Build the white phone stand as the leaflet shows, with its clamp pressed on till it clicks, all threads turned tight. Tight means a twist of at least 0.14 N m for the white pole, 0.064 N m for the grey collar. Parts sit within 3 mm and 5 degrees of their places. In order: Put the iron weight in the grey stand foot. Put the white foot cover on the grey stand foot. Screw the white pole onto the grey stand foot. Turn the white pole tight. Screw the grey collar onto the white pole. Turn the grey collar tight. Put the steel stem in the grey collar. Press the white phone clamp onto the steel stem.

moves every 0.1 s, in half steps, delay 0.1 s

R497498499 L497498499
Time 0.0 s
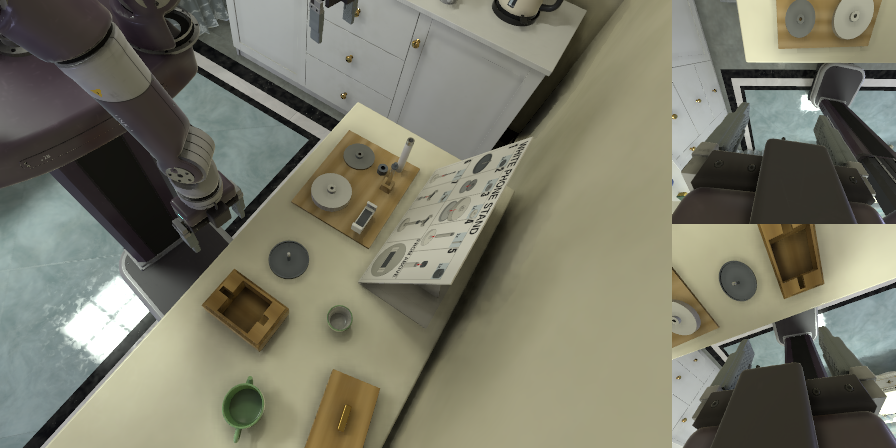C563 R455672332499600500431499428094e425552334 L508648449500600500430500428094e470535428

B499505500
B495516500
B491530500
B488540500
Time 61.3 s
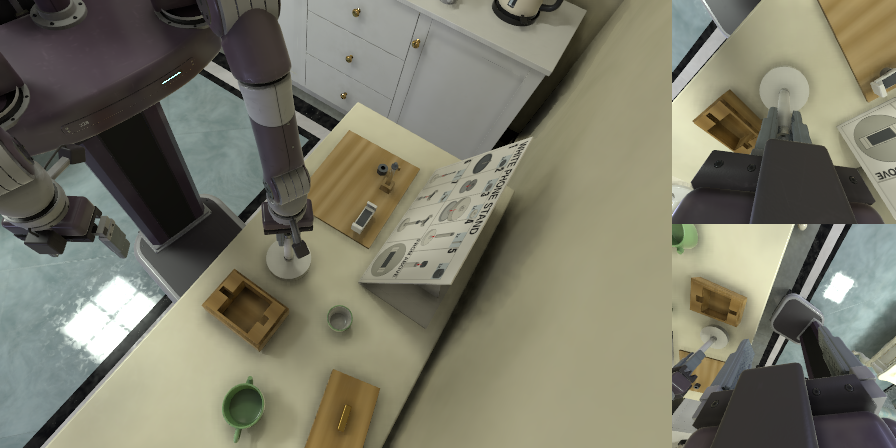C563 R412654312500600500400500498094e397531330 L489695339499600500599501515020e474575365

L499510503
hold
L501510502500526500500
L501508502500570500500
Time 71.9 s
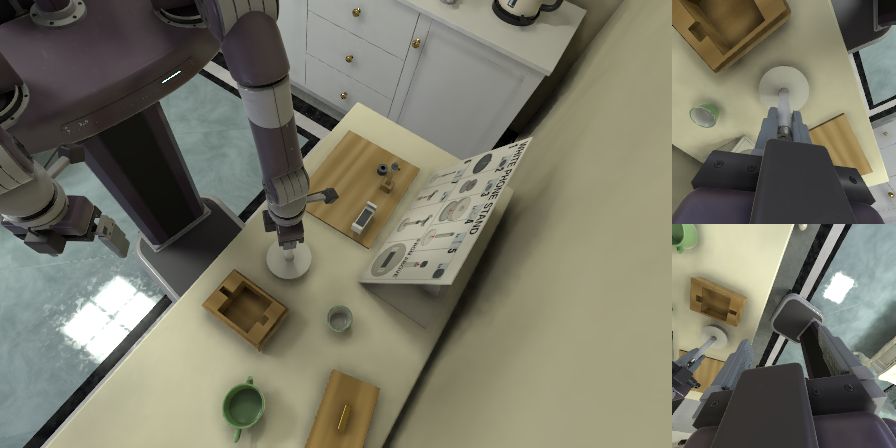C563 R412654312500600500400500498094e397531330 L489696339500600500480500598020e474576365

hold
hold
L499500503
hold
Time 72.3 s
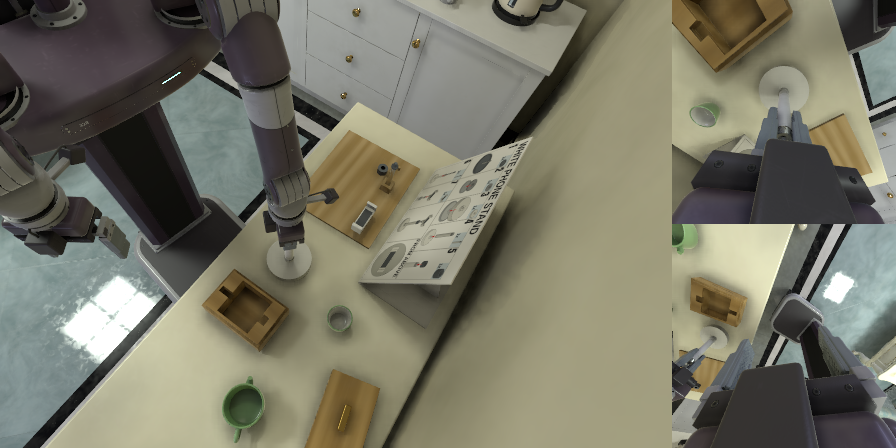C563 R412654312500600500400500498094e397531330 L490696338500600500477500597020e474575365

L499500503500500500514
hold
hold
hold
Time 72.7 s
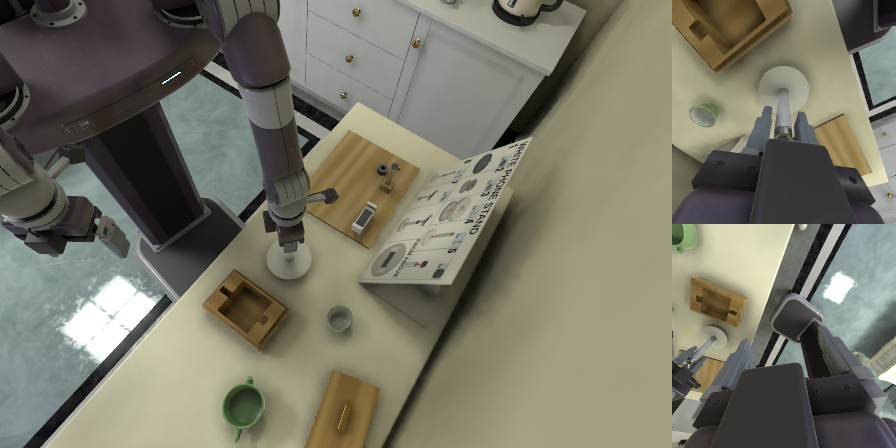C563 R412654312500600500400500498094e397531330 L490696338500600500477500597034e474576365

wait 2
L499476503500500500518
L499452503500494500500
L505432508500460500500
L513426520500424500500
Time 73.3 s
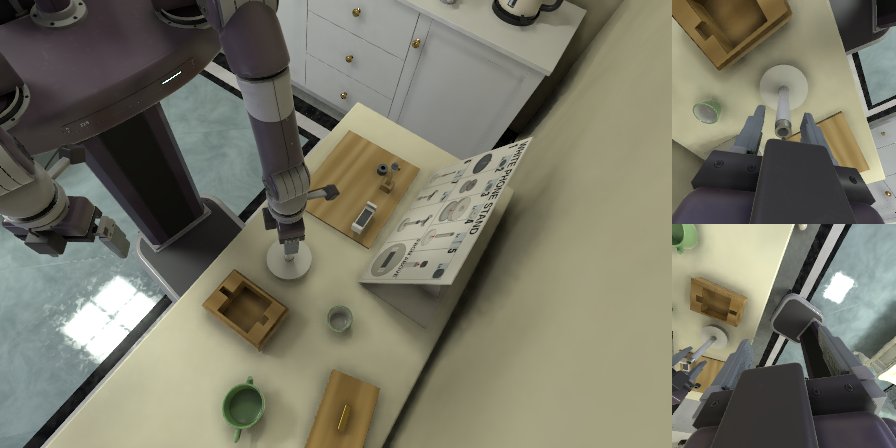C563 R412654312500600500400500498094e397531330 L490690339500600500473500596052e473568367

L533436543500406500500
L553452563500402500500
L565472577501402502500
L571488583501402502500
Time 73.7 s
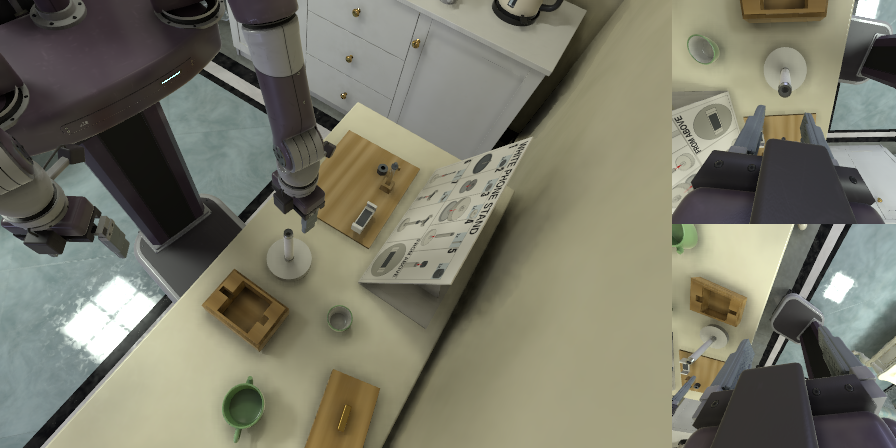C563 R412654312500600500400500498094e397531330 L500678350500600499414500552052e478559377

L570498585503402501500
L570502585502402499500
L570504585502402499500
L572506587502402499500
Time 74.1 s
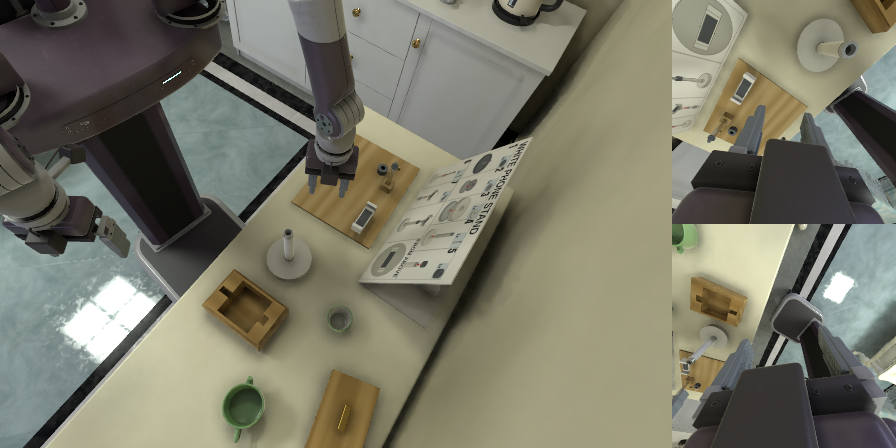C563 R412654312500600500400500498094e397531330 L514678367499600500401499484052e488559387

L573510586502402499500
L572512584502402499500
L570514585502402499500
L570514585502402499500
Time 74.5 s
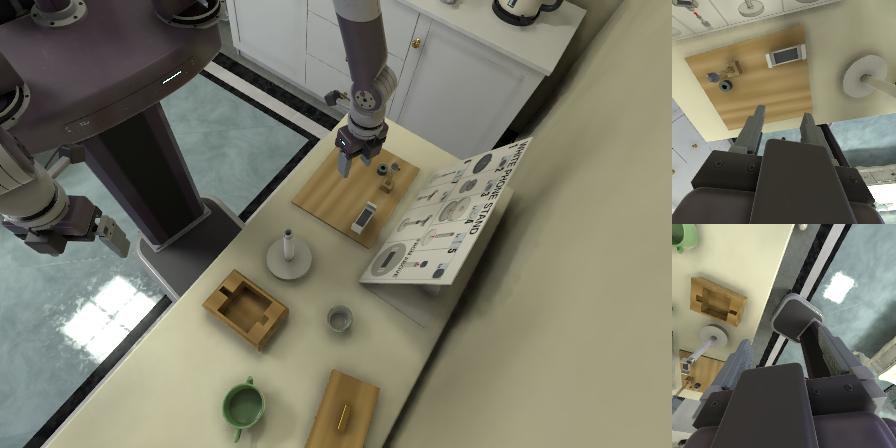C563 R412654312500600500400500498094e397531330 L528680382499600500429499430052e498562399

L570514585501402497500
L569516584502402499500
L566522579502402499500
L559528571502402499500
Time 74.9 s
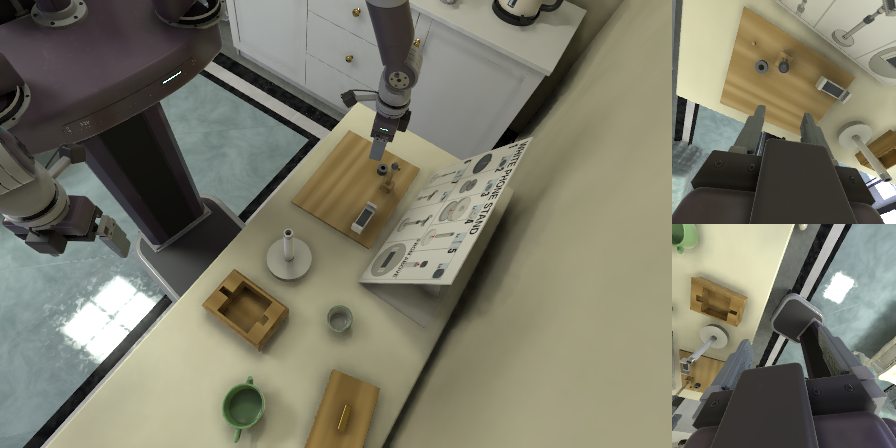C563 R412654312500600500400500498094e397531330 L542684399499600499492499400052e506569410

L540542550502402499500
L523560528501402497500
L508582512502402496500
L502596503502406499500
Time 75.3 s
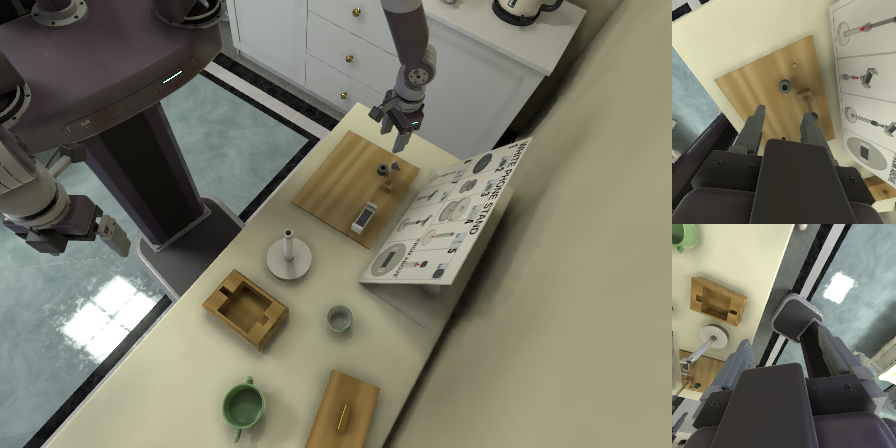C563 R412654312500600500400500498094e397531330 L550694408499600499558500419052e511581414

L498596501502430499500
L498588501501460497500
L498566501499482496500
L499544498
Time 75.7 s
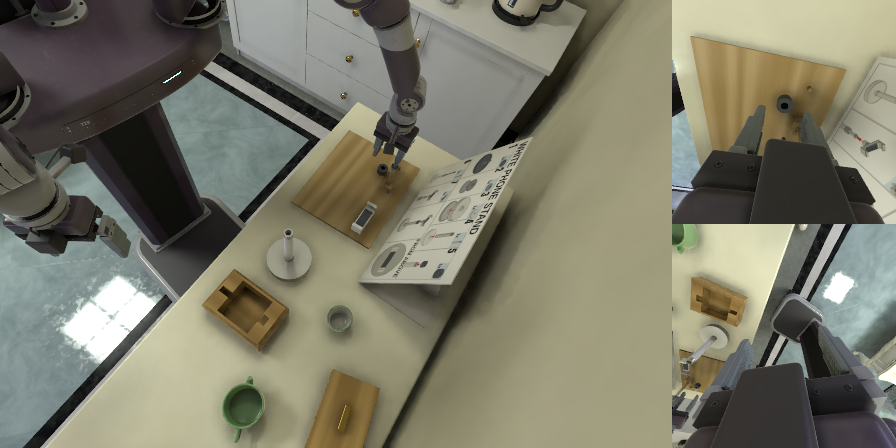C563 R412654312500600500400500498094e397531330 L550714408499600500587501451052e513598414

L499522498499500498500
hold
hold
hold
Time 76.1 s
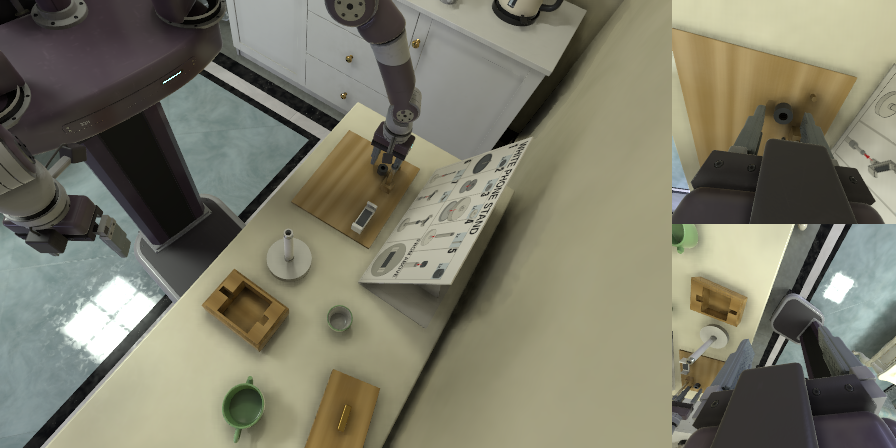C563 R412654312500600500400500498094e397531330 L550718408500600500587500451052e513601414

hold
hold
hold
L496498501
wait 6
L497498499
L498500497
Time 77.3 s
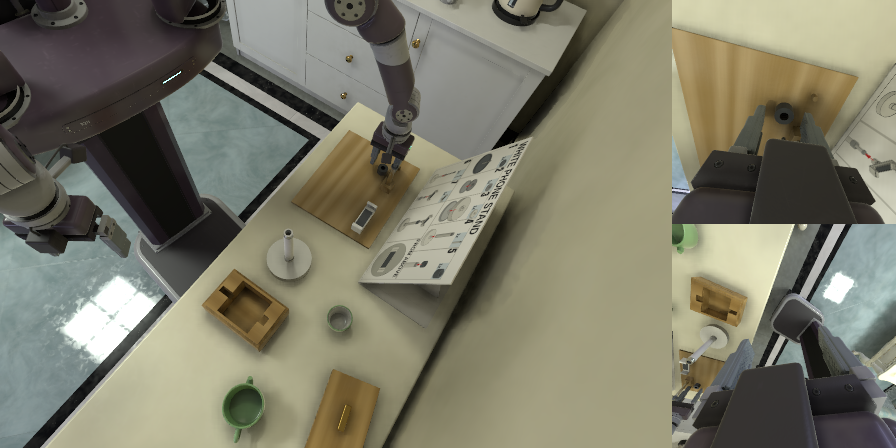C563 R412654312500600500400500498094e397531330 L550718408500600500587500451052e513601413

L498502497
L498504497
L497504499
L497506499
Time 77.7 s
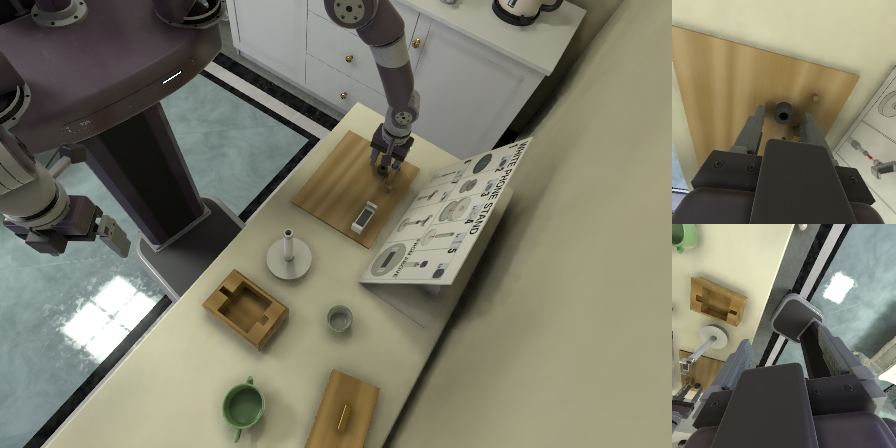C563 R412654312500600500400500498094e397531330 L550719407500600500587500451052e513602413

L498508501
L498508501
L498508501
L497506499
